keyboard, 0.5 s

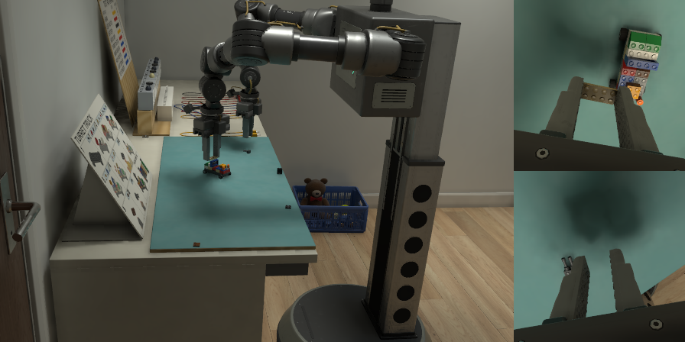R -6 600 1900, 0 100 0, 42 1 91, 21. L -113 577 1596, 0 100 0, 66 -1 75, 31. Base. Camera 668, 2 36 93, 100 -4 0

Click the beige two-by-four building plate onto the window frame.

L> d5 f19 w38 q4 x31
